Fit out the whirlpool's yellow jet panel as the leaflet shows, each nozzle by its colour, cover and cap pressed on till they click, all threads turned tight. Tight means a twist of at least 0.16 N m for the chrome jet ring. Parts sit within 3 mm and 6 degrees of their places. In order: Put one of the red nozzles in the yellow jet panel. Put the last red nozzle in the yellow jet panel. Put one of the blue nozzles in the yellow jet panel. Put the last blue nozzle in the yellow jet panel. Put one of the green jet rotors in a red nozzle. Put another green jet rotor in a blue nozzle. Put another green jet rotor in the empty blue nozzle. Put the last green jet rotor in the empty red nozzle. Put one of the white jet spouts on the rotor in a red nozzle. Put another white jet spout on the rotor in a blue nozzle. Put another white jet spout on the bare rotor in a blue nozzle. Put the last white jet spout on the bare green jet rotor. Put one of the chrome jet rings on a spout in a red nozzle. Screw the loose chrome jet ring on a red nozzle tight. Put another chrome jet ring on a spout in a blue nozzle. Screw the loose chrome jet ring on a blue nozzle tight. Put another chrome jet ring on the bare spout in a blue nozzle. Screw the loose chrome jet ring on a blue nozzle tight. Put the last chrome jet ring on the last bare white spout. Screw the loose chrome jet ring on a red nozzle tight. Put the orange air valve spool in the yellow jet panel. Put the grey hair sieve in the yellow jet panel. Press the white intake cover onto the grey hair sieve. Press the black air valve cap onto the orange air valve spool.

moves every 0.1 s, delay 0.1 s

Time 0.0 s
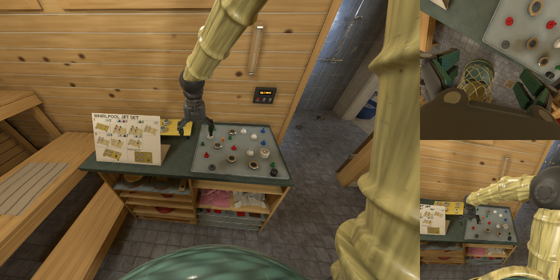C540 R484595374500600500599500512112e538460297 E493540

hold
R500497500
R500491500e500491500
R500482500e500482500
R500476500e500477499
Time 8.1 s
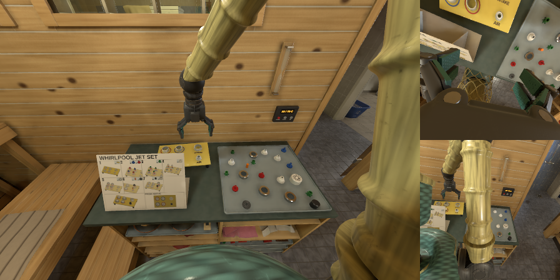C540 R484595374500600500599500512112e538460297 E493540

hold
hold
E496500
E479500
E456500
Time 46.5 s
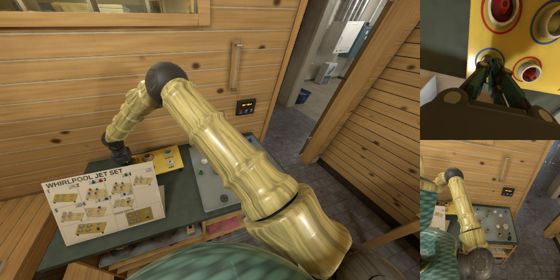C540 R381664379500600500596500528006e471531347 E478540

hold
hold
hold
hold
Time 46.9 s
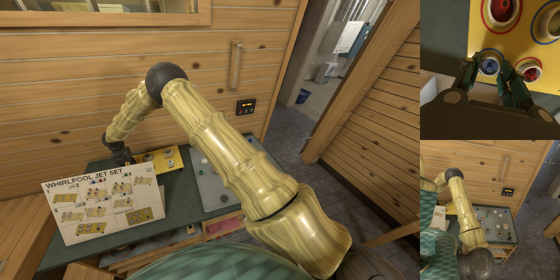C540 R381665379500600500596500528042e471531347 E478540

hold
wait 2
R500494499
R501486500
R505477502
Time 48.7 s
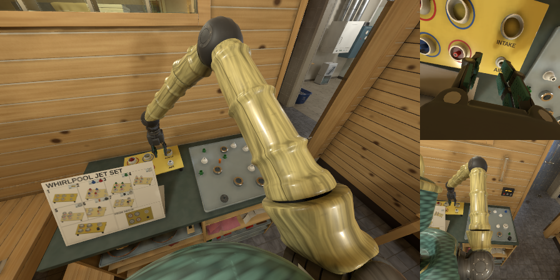C540 R430648401499600500596501528042e512509358 E478540

R551500522e538496509
R551500522e538498508
R552500523e538498507
R552499523e538499506
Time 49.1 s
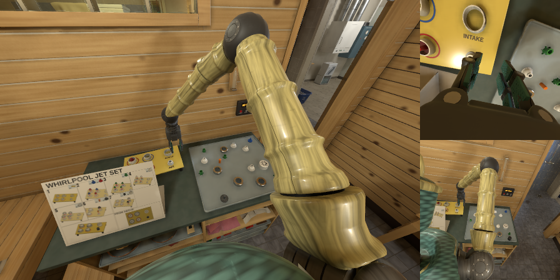C540 R450648409499600500596501528042e525508361 E478540

R551500522e538500506
R551500522e538502505
R552500523e538503504
R551500522e538504503
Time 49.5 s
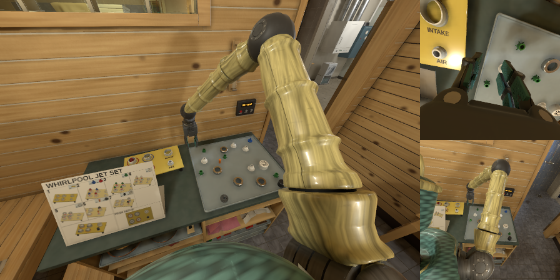C540 R473648420500600500596500528042e542508364 E478540

R551500522e537504502
R551500522e536505501
R551499522e536506500
R551499522e536507500
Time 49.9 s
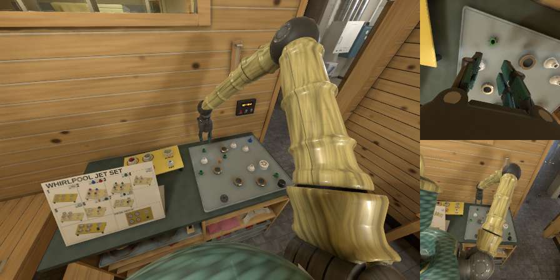C540 R498648430500600500596500528042e563511365 E478540

R551500523e534508499
R551501523e533510499
R551501522e533511498
R551499522e531511498
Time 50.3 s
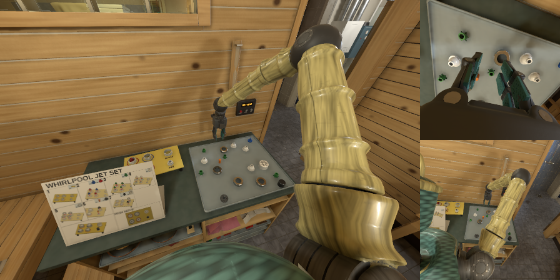C540 R520648440500600500596500528042e578515364 E478540

R552499522e530512497
R552500523
R551501522
R551500523
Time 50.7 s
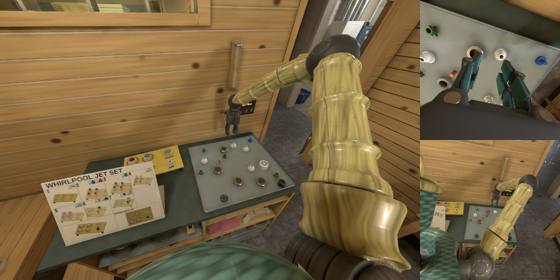C540 R542648450500600500596500528042e590521363 E478540

R551499522e525516498
R550502522e524519499
R550506522
R545514520
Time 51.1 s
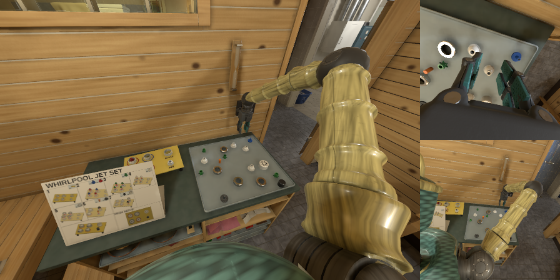C540 R564649460500600500596500528042e600529363 E478540

R538521517
R528528512
R519529508
R510524505
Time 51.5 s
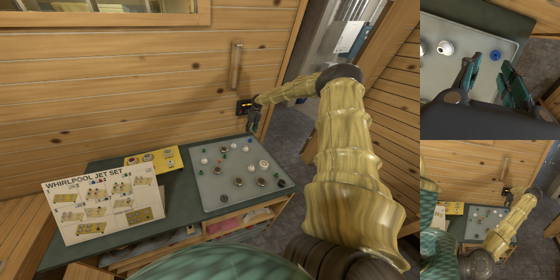C540 R580659467500600499596500528042e602540366 E478540

R504516502501500500500
R500507500e503507500
R500501499
hold
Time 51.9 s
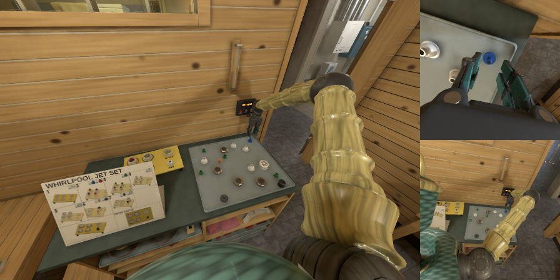C540 R582665468500600500596500528042e602543367 E478540

hold
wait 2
R499499499
R499499498
hold
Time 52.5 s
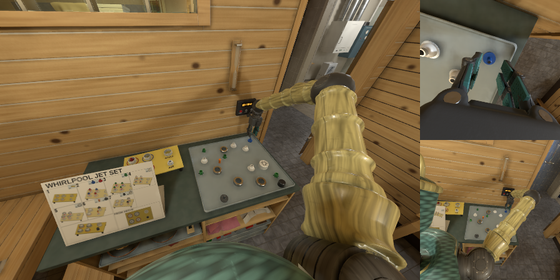C540 R582665467500600500596500528042e602543367 E478540

R499498499
hold
hold
R499503500
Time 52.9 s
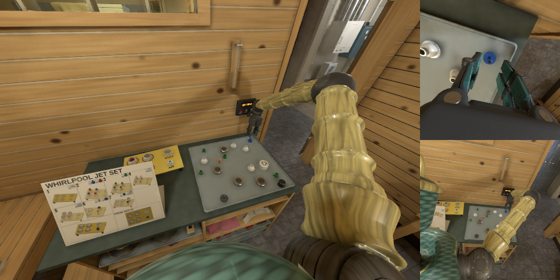C540 R582665467500600500596500528042e602542367 E478540

R499506500
R499510500
R498513500
R498515499
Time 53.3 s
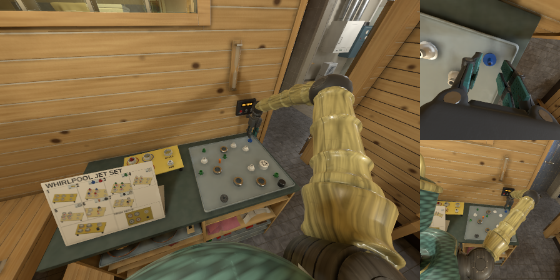C540 R581669467500600500596500528042e601545368 E478540

R499514499
R499509499
R499505499
hold
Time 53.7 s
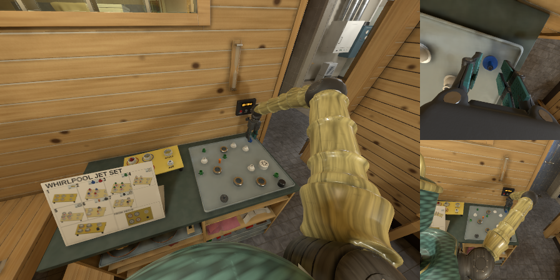C540 R581674467500600500596500528042e600547369 E478540

hold
R500499500
hold
R499499499500500500460
R499499499500500500460
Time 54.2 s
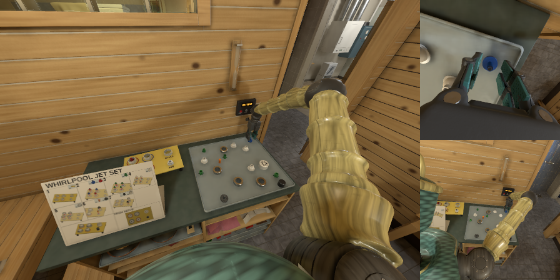C540 R581674467500600500596500528042e600548369 E478540

R499499500500500500460
hold
hold
R500499499
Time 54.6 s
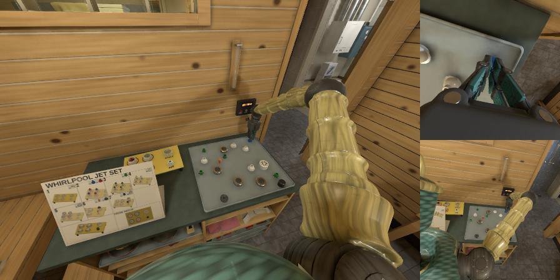C540 R581674467500600500596500528006e600548369 E478540

hold
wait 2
R499493499
R499485499
R498473499
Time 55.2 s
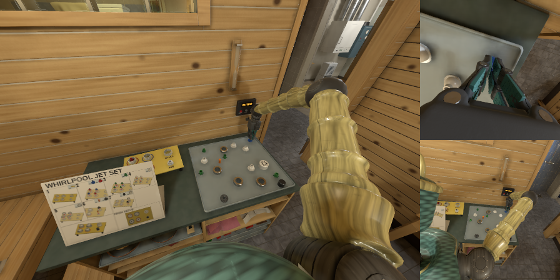C540 R581671467500600500596500528006e601546368 E478540

R496463498e505479492
R490455496e505474490
R483455494e501472490
R473460492e495472492
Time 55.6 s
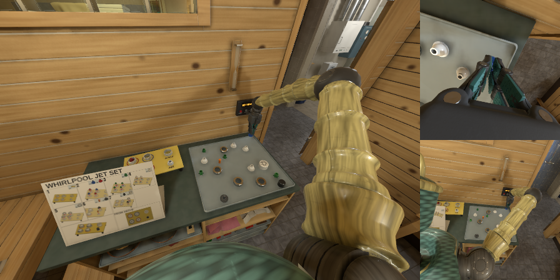C540 R577654466500600500596500528006e602535364 E478540

R464468489e489474495
R455479486e483477498
R451488485e480482501
R448493484e477485503
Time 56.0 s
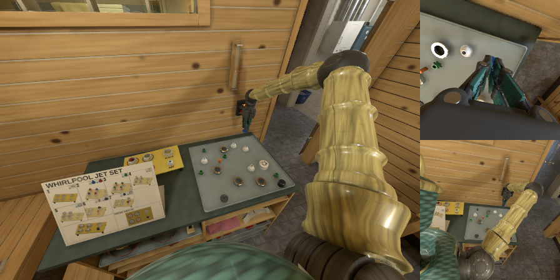C540 R560645461500600500596500528006e596525363 E478540

R446497484e475486503
R446499483e474488504
R446499483e473489504
R447499484e471490504
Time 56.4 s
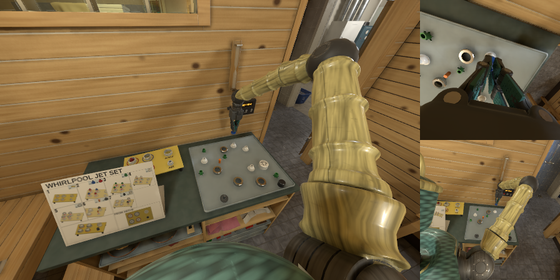C540 R540644455500600500596500528006e588521364 E478540

R447499484e470491504
R446499484e469492504
R447499483e468493503
R447499483e467494503
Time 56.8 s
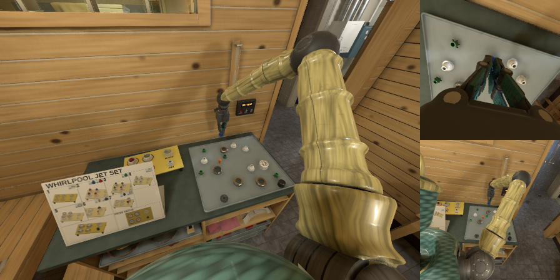C540 R514644447500600500596500528006e571516366 E478540

R447499483e466495503
R447499484e465496502
R447499484500500500500e465497501
R447499484e464498501
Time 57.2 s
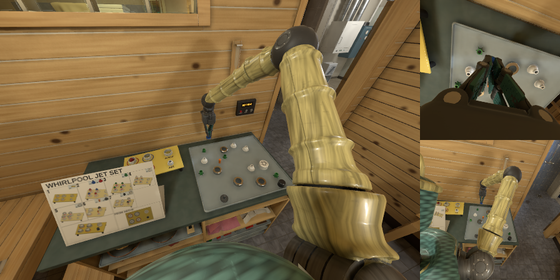C540 R494644441500600500596500528006e559514367 E478540

R447499484e464499500
R447500484e464500499
R447500483e463501498
R447499483e463502498
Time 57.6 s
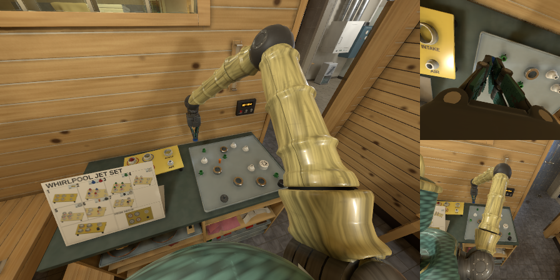C540 R468644433500600500596500528006e539513367 E478540

R447499484e463503497
R447499485e462504496
R447500484e463506496
R447499484e463507495
